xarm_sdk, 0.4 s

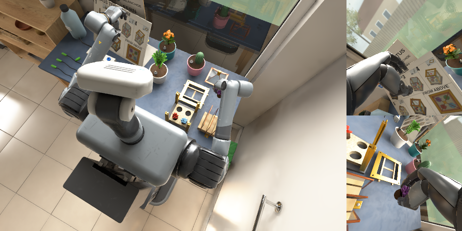R 542 -177 988, 14 -15 -98, 38 92 -8, 26, tips 16 25 123, 25 67 124, 6 68 124, -13 40 59. L 553 446 1171, 32 15 -94, -93 -12 -34, 50, tips 17 -13 124, 27 -80 125, 6 -80 125, -13 -40 67. Base. Camera -15 -147 1924, 31 14 -94, 47 -88 3
right.set_servo_cartesian([541.9, -177.5, 988.3, -175.1, 10.7, 158.4])
right.set_gripper_position(227)
right.move_thumb(16.4, 25.4, 123.0)
right.move_index(25.4, 67.4, 124.3)
right.move_middle(5.6, 67.7, 124.2)
right.move_ring(-13.3, 40.3, 59.4)
left.set_servo_cartesian([552.7, 445.8, 1171.3, -160.0, 5.5, -80.4])
left.set_gripper_position(447)
left.move_thumb(16.7, -13.2, 123.6)
left.move_index(26.6, -80.3, 125.1)
left.move_middle(5.6, -80.1, 125.0)
left.move_ring(-13.1, -40.2, 66.6)
base.move(0.0, 0.0, 0.0)

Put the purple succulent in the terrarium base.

right.set_servo_cartesian([483.2, -114.8, 1049.6, -174.7, 10.1, 177.7])
right.set_gripper_position(97)
right.move_thumb(17.7, 38.8, 119.7)
right.move_index(24.5, 59.7, 122.4)
right.move_middle(5.6, 60.6, 121.3)
right.move_ring(-13.3, 41.3, 57.7)
left.set_servo_cartesian([552.7, 445.5, 1171.4, -160.0, 5.5, -80.4])
left.set_gripper_position(445)
left.move_thumb(16.8, -12.8, 123.6)
left.move_index(26.6, -80.7, 125.1)
left.move_ring(-13.2, -40.3, 66.1)
